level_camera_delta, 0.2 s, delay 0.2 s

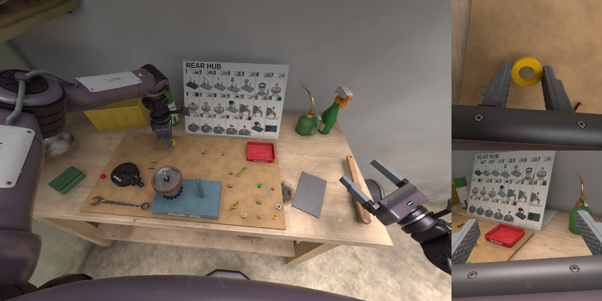R 358 407 256, -44 0 90, 90 0 44, 110. L -232 559 502, 0 100 0, 15 0 -99, 34. Base. Camera 621, 0 78 63, 100 0 0

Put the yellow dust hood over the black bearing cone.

R499499499 L518437427500451499495 B500500500
